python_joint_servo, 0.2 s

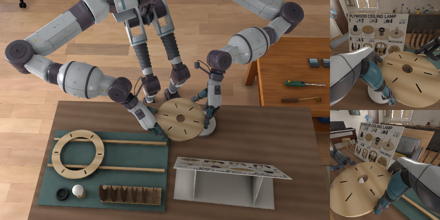R joints 93 79 -74 130 54 -44 78, 626 -236 114, 5 49 -87, 100 -9 0, 89, tips 21 -17 151, 22 131 152, 8 54 93. L joints 98 43 -79 126 41 -63 93, 641 -52 111, -4 -50 -87, -100 6 1, 89, tips 19 17 151, 21 -131 152, 8 -54 93. Torso joints 393. Base. Camera 1276 -447 1394, -48 17 -86, 40 91 -4
right.servo_j([1.615, 1.374, -1.290, 2.277, 0.943, -0.768, 1.367])
right.gripper.move(0.089)
right.move_thumb(0.021, -0.017, 0.151)
right.move_index(0.022, 0.131, 0.152)
right.move_middle(0.008, 0.054, 0.093)
left.servo_j([1.710, 0.751, -1.375, 2.198, 0.713, -1.106, 1.631])
left.gripper.move(0.089)
left.move_thumb(0.019, 0.017, 0.151)
left.move_index(0.021, -0.131, 0.152)
left.move_middle(0.008, -0.054, 0.093)
torso.move(0.393)
base.move(0.000, 0.000, 0.000)

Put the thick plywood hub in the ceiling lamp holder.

right.servo_j([1.635, 1.270, -1.314, 2.338, 0.774, -0.903, 1.597])
right.gripper.move(0.074)
right.move_thumb(0.032, 0.002, 0.156)
right.move_index(0.026, 0.113, 0.157)
left.servo_j([1.722, 0.851, -1.375, 2.186, 0.808, -0.982, 1.496])
left.gripper.move(0.074)
left.move_thumb(0.032, -0.006, 0.156)
left.move_index(0.025, -0.116, 0.157)
